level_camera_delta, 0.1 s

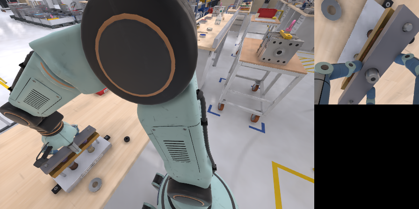R -339 460 224, -12 99 7, -85 -14 50, 71, tips 0 -17 140, 44 37 146, -44 36 146. Base. Head -66 45. Camera 1467, 0 70 71, 100 0 0

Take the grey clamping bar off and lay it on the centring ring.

R500476500500500500485t500528481i489471499m510471499 B500500500
